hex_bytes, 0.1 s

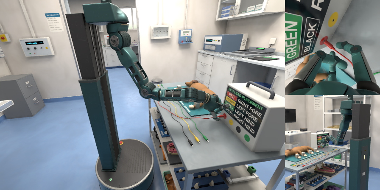R 438 467 665, 54 84 8, -84 54 5, 29, tips 0 29 106, 17 10 153, -17 10 153. Base. Camera 518, -2 42 91, 100 5 0

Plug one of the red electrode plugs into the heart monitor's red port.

800800800800800800CCF800800800800800800800800800800800800
